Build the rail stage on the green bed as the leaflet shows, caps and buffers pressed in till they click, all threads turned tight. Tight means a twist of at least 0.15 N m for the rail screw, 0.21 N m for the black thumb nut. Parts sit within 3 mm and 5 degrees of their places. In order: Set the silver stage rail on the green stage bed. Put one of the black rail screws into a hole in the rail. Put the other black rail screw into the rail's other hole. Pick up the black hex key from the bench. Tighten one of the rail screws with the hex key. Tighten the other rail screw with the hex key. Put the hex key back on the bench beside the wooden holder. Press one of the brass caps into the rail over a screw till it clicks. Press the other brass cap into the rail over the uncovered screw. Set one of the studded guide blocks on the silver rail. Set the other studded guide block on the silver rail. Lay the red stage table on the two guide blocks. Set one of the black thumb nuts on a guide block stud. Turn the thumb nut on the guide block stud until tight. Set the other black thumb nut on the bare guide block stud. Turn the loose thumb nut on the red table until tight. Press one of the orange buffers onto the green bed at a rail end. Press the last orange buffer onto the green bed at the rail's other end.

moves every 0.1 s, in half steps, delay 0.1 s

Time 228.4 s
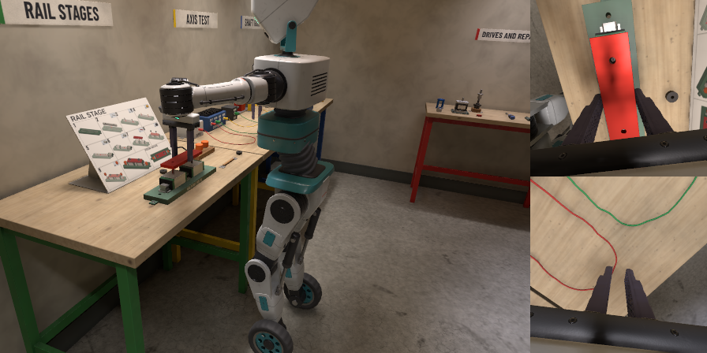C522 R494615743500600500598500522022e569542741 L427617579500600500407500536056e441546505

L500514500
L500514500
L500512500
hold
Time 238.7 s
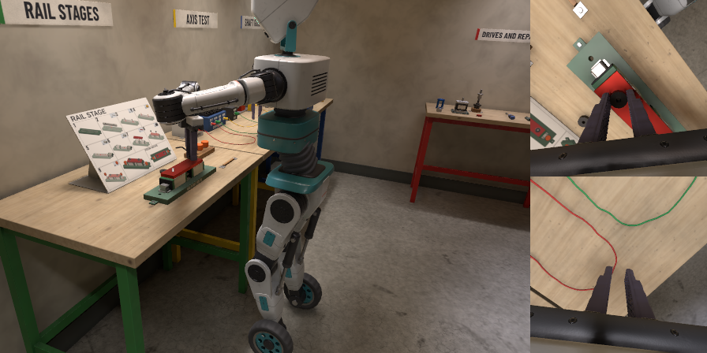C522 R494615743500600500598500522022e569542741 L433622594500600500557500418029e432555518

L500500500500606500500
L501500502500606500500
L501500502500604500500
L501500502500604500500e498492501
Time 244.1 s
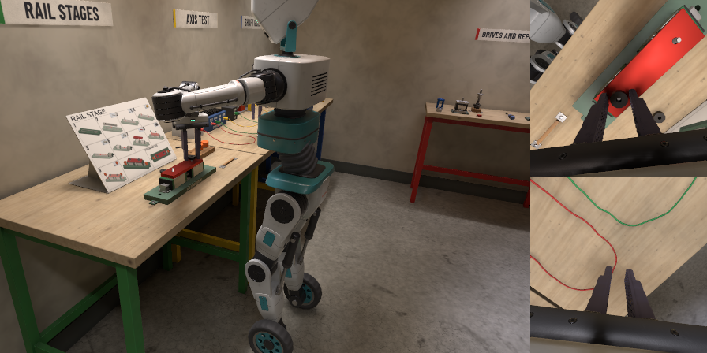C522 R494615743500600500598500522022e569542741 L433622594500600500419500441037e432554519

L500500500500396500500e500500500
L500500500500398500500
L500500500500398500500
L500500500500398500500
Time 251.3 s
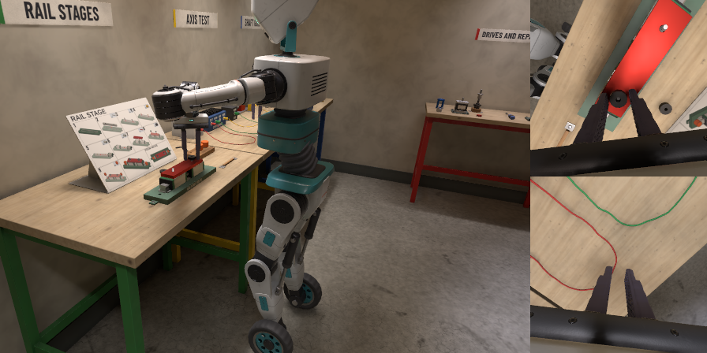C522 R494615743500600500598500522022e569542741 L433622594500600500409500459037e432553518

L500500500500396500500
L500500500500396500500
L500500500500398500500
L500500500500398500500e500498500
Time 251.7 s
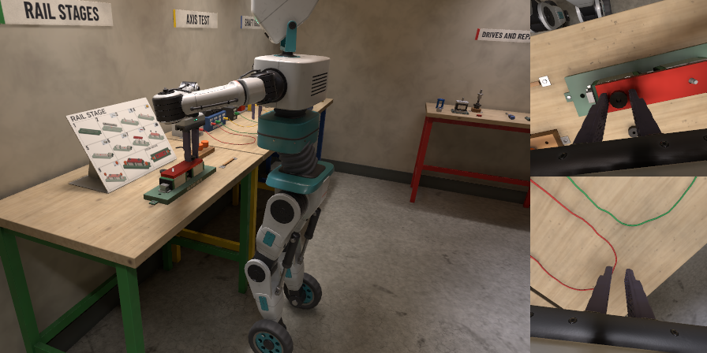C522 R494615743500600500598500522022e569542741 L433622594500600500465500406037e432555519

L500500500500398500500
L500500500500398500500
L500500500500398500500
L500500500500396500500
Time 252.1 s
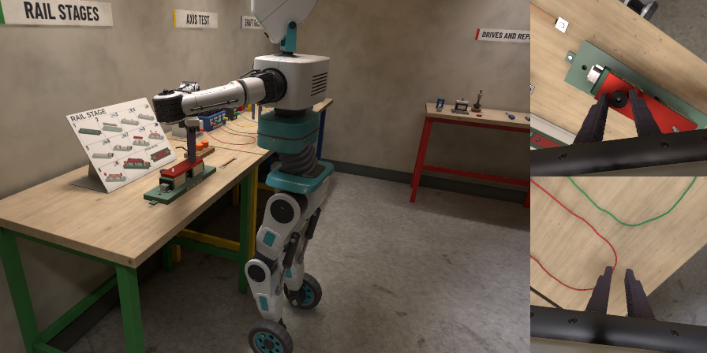C522 R494615743500600500598500522022e569542741 L433622594500600500541500409037e432555519

L500500500500404500500
L500500500500442500500
L500500500500480500500
hold
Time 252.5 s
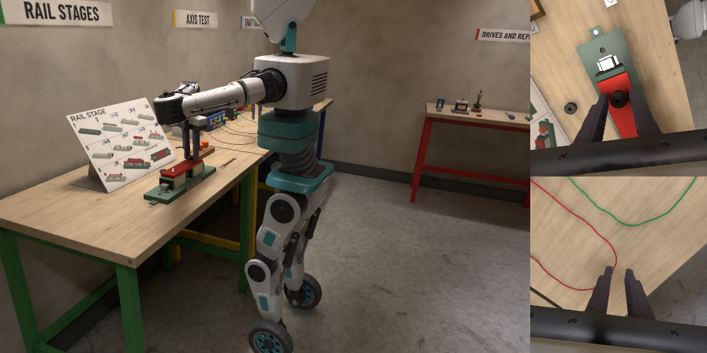C522 R494615743500600500598500522022e569542741 L433622594500600500582500443037e433557519

L500500500500500500463
hold
hold
hold
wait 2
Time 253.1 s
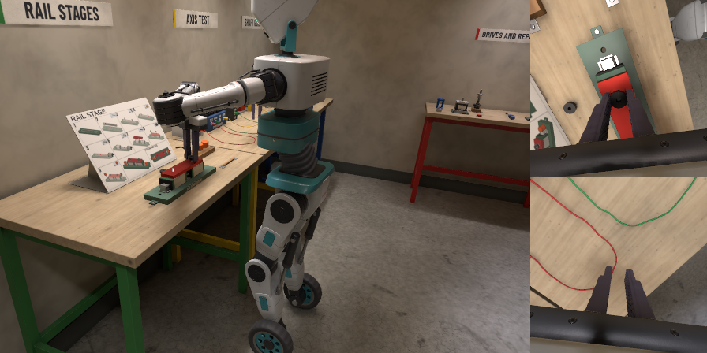C522 R494615743500600500598500522022e569542741 L433622594500600500583500445027e433557519

L500500500500508500500
L500500500500544500500e498490501
L500500500500582500500
L500500500500598500500
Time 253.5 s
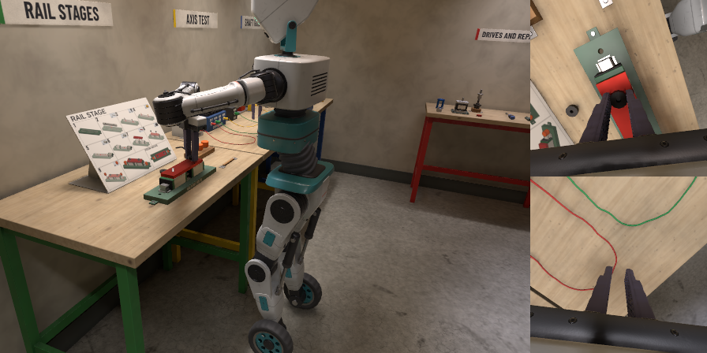C522 R494615743500600500598500522022e569542741 L433622594500600500574500433027e432556519

L500500500500602500500
L500500500500604500500
L500500500500604500500
L500500500500602500500e498490501
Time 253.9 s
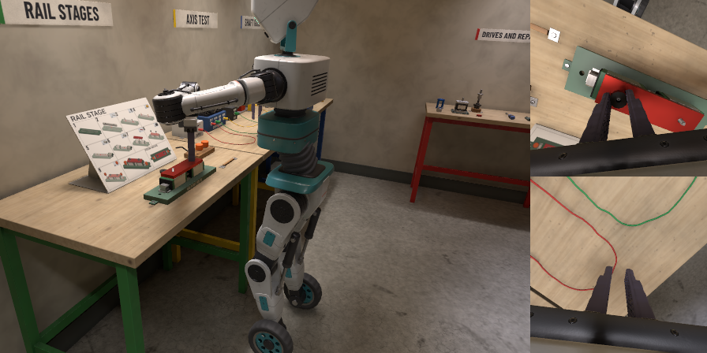C522 R494615743500600500598500522022e569542741 L433622594500600500507500400027e432555519

L500500500500602500500
L500500500500602500500
L500500500500604500500
L500500500500604500500
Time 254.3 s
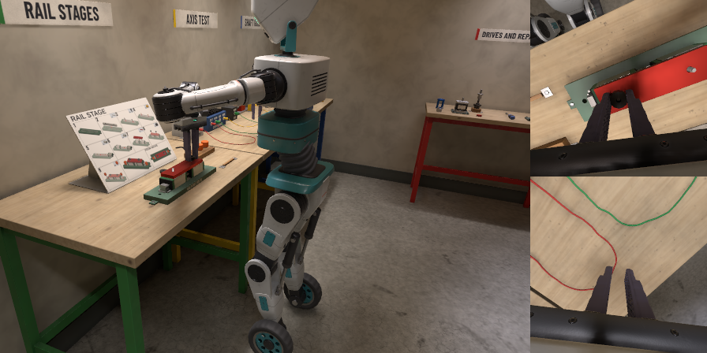C522 R494615743500600500598500522022e569542741 L433622594500600500435500424027e432554519

L500500500500602500500
L500500500500602500500e499490498
L500500500500602500500
L500500500500604500500
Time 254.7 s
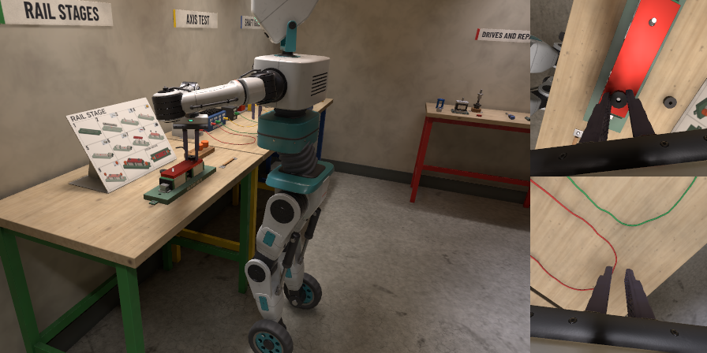C522 R494615743500600500598500522022e569542741 L433622594500600500400500493027e432553519

L500500500500604500500
L500500500500602500500
L500500500500602500500
L500500500500602500500e498490505
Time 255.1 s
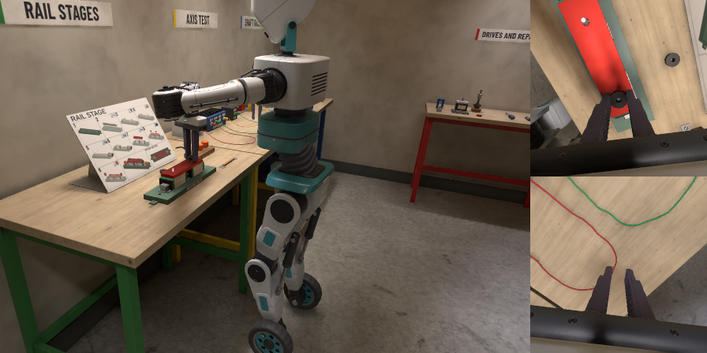C522 R494615743500600500598500522022e569542741 L433622594500600500419500558027e432553518

L500500500500602500500
L500500500500604500500
L500500500500604500500
L500500500500602500500
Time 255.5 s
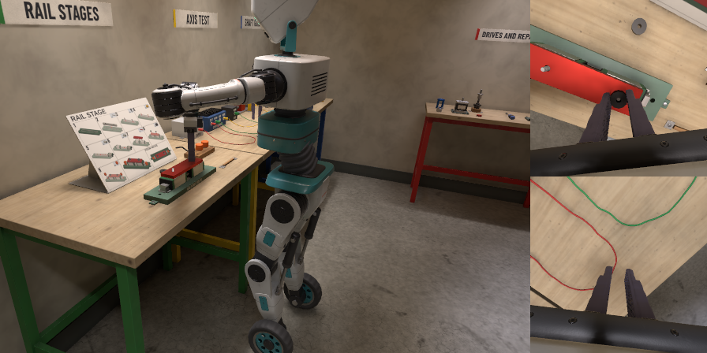C522 R494615743500600500598500522022e569542741 L433623594500600500483500599027e432551518

L500500500500602500500
L500500500500604500500e498492505
L500500500500604500500
L500500500500602500500
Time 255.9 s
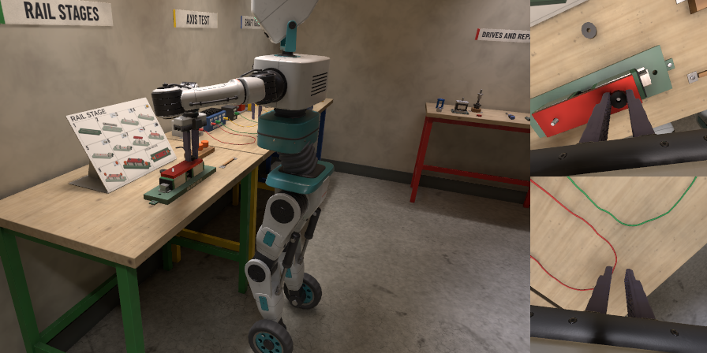C522 R494615743500600500598500522022e569542741 L433623594500600500566500575027e432551519

L500500500500594500500
L500500500500560500500
hold
hold
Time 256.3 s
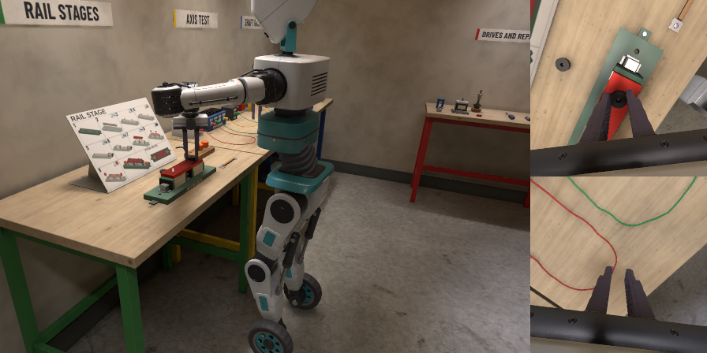C522 R494615743500600500598500522022e569542741 L433623594500600500598500521027e432550519

hold
L500500500500500500510
hold
hold
hold
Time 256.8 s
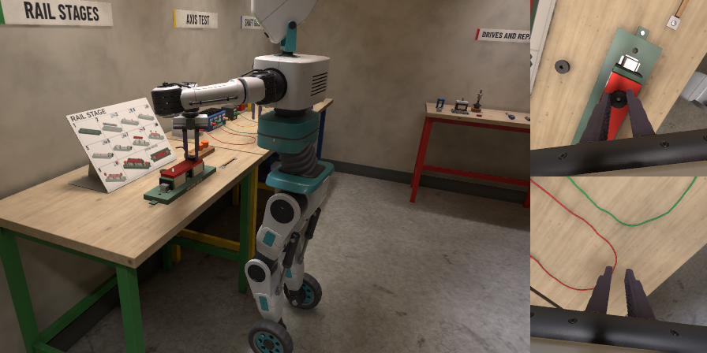C522 R494615743500600500598500522022e569542741 L433623594500600500598500519036e432550519

hold
hold
L500500500500476500500
L500500500500434500500
L500500500500408500500e500498500
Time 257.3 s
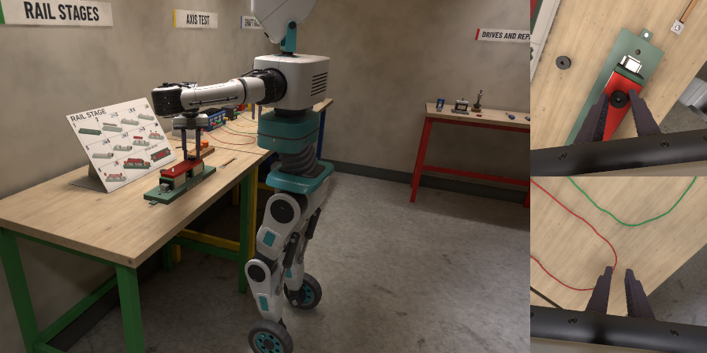C522 R494615743500600500598500522022e569542741 L433623594500600500596500527037e432551519

L500500500500400500500
L500500500500396500500
L500500500498396501500
L498500501498398501500
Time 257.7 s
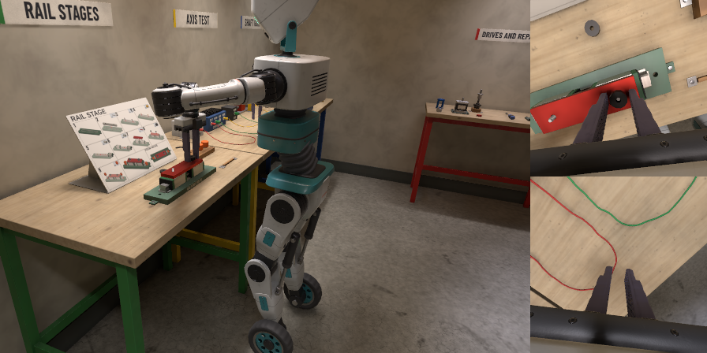C522 R494615743500600500598500522022e569542741 L433623594500600500544500590037e432551518

L500500500500398500500
L500500500500398500500e500498500
L500500500500398500500
L501500502500398500500
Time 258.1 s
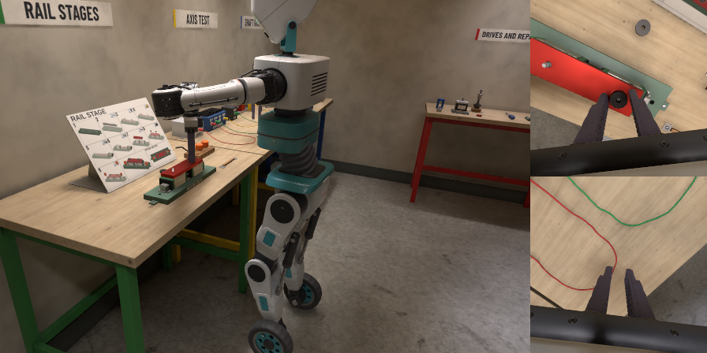C522 R494615743500600500598500522022e569542741 L433623594500600500468500595037e432552519

L500500500500396500500
L500500500500396500500
L500500500500398500500e500500500
L500500500500398500500
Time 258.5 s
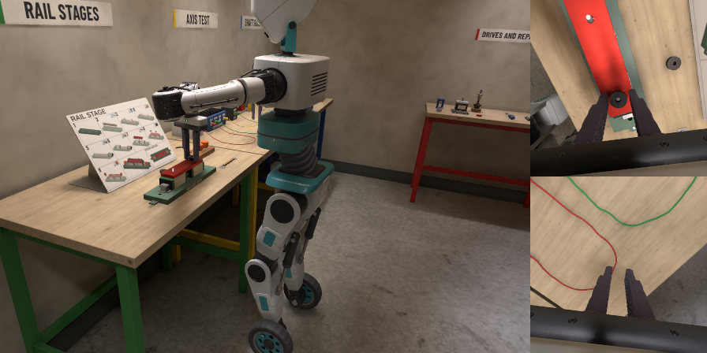C522 R494615743500600500598500522022e569542741 L433623594500600500415500553037e432553519

L500500500500398500500
L500500500500398500500
L500500500500398500500
L500500500499396498500e499502503
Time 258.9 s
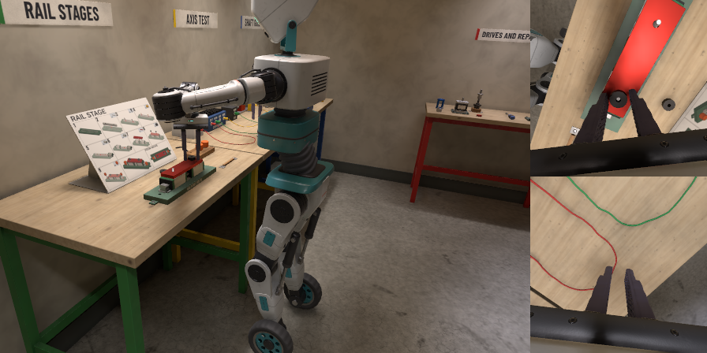C522 R494615743500600500598500522022e569542741 L433623594500600500405500468037e432554518

L500500500499396498500
L500500500500398500500
L502500499500398500500
L500500500500398500500e500500500
